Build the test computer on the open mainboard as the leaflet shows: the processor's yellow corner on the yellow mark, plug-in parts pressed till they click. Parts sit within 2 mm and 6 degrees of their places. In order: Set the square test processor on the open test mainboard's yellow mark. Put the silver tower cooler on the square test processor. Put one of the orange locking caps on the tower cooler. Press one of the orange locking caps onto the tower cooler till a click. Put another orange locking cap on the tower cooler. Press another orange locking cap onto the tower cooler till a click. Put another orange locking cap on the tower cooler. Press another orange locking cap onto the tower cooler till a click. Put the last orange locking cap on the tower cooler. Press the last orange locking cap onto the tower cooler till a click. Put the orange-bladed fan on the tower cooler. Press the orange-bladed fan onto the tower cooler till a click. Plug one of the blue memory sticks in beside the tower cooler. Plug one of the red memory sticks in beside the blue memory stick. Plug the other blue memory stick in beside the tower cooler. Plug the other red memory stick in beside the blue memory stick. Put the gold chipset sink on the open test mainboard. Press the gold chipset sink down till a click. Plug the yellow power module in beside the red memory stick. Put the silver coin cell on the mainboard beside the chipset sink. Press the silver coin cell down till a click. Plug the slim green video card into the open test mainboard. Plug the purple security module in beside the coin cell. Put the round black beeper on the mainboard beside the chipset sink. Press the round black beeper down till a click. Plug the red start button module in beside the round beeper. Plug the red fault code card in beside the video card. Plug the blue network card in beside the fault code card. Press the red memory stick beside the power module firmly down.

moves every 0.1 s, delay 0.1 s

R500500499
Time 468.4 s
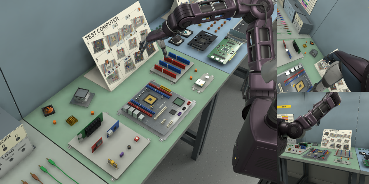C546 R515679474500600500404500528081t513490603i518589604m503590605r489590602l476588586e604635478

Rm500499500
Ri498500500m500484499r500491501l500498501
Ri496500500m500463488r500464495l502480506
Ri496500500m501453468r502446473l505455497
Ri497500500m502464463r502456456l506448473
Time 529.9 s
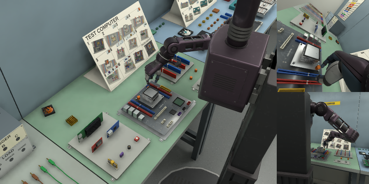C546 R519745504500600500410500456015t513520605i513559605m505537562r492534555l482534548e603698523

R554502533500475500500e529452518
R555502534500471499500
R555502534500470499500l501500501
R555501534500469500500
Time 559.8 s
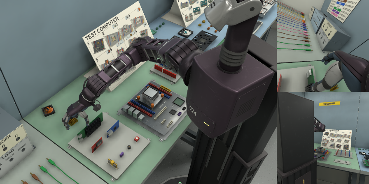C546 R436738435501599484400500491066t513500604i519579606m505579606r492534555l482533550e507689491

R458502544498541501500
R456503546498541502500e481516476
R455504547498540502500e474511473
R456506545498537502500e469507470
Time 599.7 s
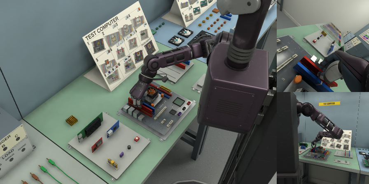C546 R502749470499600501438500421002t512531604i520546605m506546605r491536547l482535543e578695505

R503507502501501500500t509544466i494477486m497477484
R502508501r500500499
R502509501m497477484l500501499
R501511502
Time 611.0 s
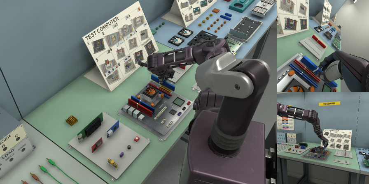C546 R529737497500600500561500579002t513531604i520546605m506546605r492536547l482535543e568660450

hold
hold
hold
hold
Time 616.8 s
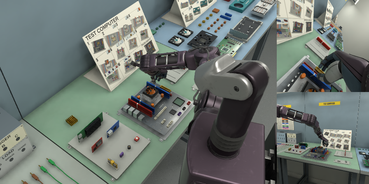C546 R521739500500600500561500580012t512527604i520552605m505551605r491534555l482533549e561668449

Rl501500501
R500499499
hold
hold
B498495500
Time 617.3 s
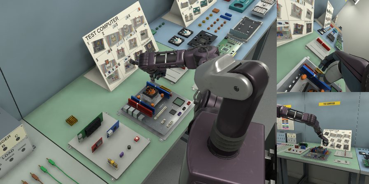C546 R520738500500600500561500580012t512527604i520552605m505551605r491534556l482533550e561667449

B496486500
B493475500
B490466500
B487460500
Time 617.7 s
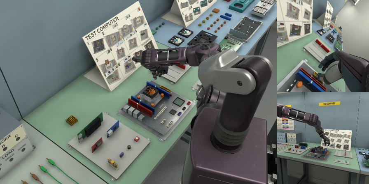C546 R524737507500600500561500580012t512527604i520552605m505551605r491534556l482533550e564668454

B485454499
B484450499
B484449500
B484448500
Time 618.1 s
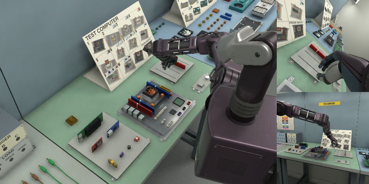C546 R535738522500600500561500579012t512527604i520552605m505551605r491534556l482533550e575668471

B485451500
B487455499
B488461499
B490469500
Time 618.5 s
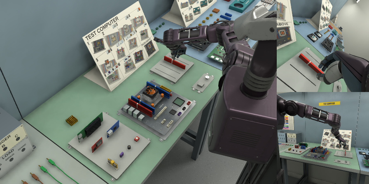C546 R549738543500600500561500579012t512527604i520552605m505551605r491534556l482533550e588667490

B493479500
B497488500
hold
hold
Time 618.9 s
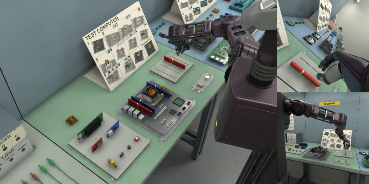C546 R554738550499600500561500579012t512527604i520552605m505551605r491534556l482533550e595667499

hold
hold
hold
R495508504500501500500t500496501i500504500m500504501
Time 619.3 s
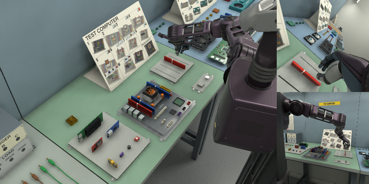C546 R554737550500600500561500579012t512527604i520552605m505551605r491534556l482533550e594667499

R489515507e482519497
R488519506i500503500e480519496
R492517503
R497511500
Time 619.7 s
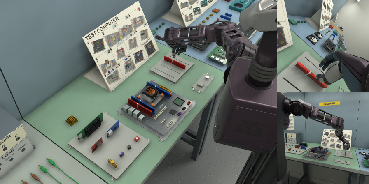C546 R550744552500600500562500579019t512523605i520556605m505555606r491534556l482533550e589673498

hold
R501500499500501500500
R501499499
R500499499500500500500
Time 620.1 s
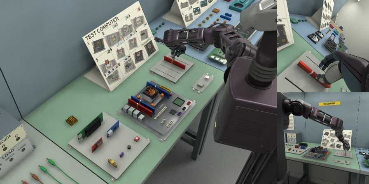C546 R550746552500600500562500579020t512523605i520556605m505555606r491534556l482533550e587675497

R500504499
R500512498
R500517498
R500517498
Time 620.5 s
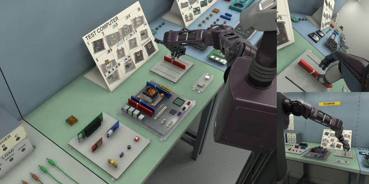C546 R550749552500600500562500579020t512523605i520556605m505555606r491534556l482533550e586677496

R500511498
hold
hold
R500499499
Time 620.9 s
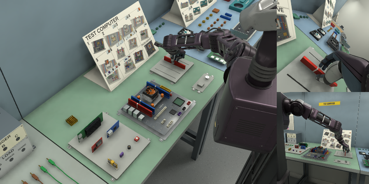C546 R550753552500600500562500579020t512523605i520556605m505555606r491534556l482533550e584680495

hold
Rt500507500i500495500m500494500
hold
Rt500507500i500495500m500494500
Rt500506500i500494500m500494500
Rt500506500i500495500m500494500
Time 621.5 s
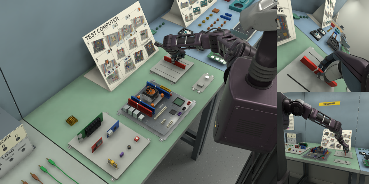C546 R550753552500600500562500579008t512529605i520551605m505550606r491534556l482533550e584680495

Rt500503499i500494499m500498499
Rt500504499i500497500m500497499
Rt501509497i499497499m500495498r500500499
Rt501514495i498496498m499493497r500500497l500500498
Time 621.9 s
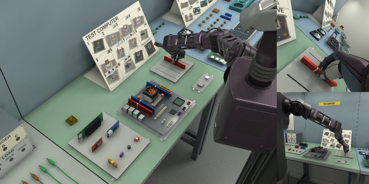C546 R550753552500600500562500579004t512530605i521547606m505547606r491534556l482533550e584680495

Rt502516494i498494497m499493496
hold
R500498499t502514495m500492496r500500498l501500498
R500496499r500500498
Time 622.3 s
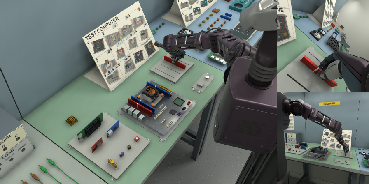C546 R550753552500600500562500579002t512532605i520547605m505547606r492534553l482533548e584680495

R500492499r500500498l500500498
R500488499
R500482499r500500498l500500498
R500477499
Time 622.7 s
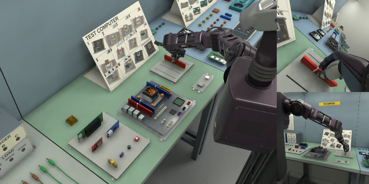C546 R550751552500600500562500579002t513532605i520547605m506547606r492533551l482533546e585678496

R500471499e508479507
R500469498t501514495r500501498l500501499e507475508
R500472499e506478506
R500478499e503481505
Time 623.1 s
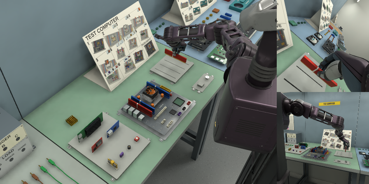C546 R550740552500600500562500579002t513532605i520547605m506547606r492534549l482534544e589670498

R500488499
R500495499
hold
hold
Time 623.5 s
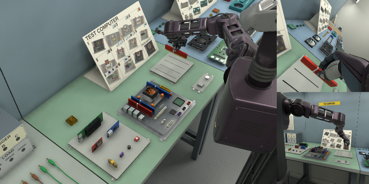C546 R550734552500600500562500579002t512532605i520547605m506547606r492534548l482534544e590665500

hold
hold
R500500498
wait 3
B502504502
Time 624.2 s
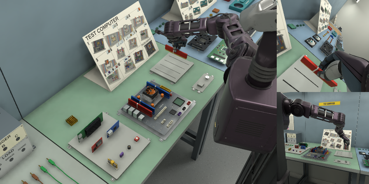C546 R550734552500600500562500579002t512532605i520547605m506547606r492534548l482534544e590665500

B506514509
B512527518
B517539526
B520548531
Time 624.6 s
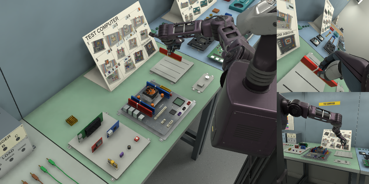C546 R539735545499600500559501581002t512532605i520547605m506547606r492534548l482534544e583665495

B521552534
B521551534
B518545530
B514535523
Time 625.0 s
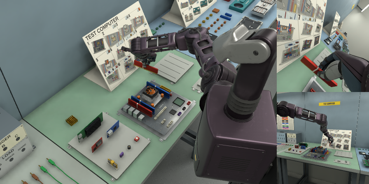C546 R506734519500600500550500586002t512532605i520547605m506547606r492534548l482534544e556665475

B509522515
hold
hold
hold
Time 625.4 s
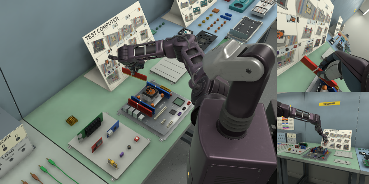C546 R496734509500600500547500588002t512532605i520547605m506547606r492534548l482534544e544665465

hold
hold
hold
hold
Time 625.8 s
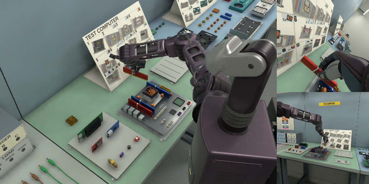C546 R497734510500600500547500588002t512532605i520547605m506547606r492534548l482534544e545665465

hold
R514501496500502500500
R530503491500504500500
R545504488500506500500
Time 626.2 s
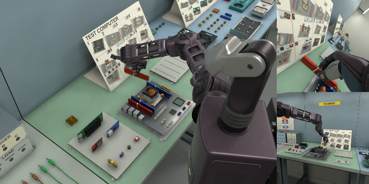C546 R500735509500600500549500587002t512532605i520547605m506547606r492534548l482534544e546664466

R552506487500508500500
R554510486500509500500
R548513487500509500500
R533518491499506500500
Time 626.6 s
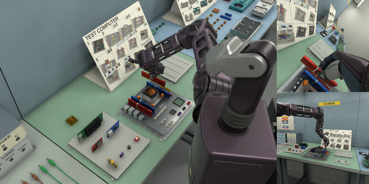C546 R521739504499600500558500581002t512532605i520547605m506547606r492534548l482534544e556652467

R517521495499504499500
R505515498
R500505499
hold
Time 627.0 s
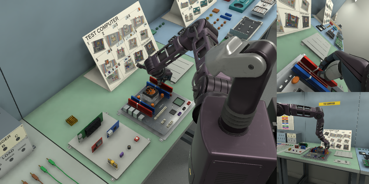C546 R528745502500600500562500578002t512532605i520547605m506547606r492534548l482534544e557652467

hold
R500499499
R500500499500499500500
R499502500500498500500
R499503500
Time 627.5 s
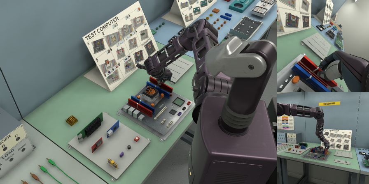C546 R528745502500600500562500579002t512532605i520547605m506547606r492534548l482534544e557652467

R499504499
R500504499
R500504499
R500504499
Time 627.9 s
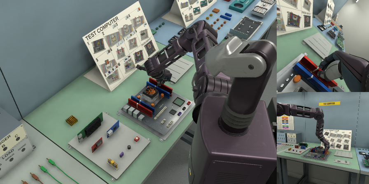C546 R527747502500600499561500579002t512532605i520547605m506547606r492534548l482534544e556654467

R499504498
R500504498
hold
R500503498
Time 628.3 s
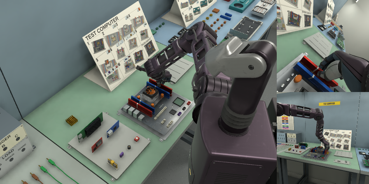C546 R527748503500600500561500579002t513532605i520547605m506547606r492534548l482534544e556655467

R500503498500500500500
hold
Rt502519493i499492497m499490495r500501499
R500505497501500501500t504533482i497485493m498483490r500501500
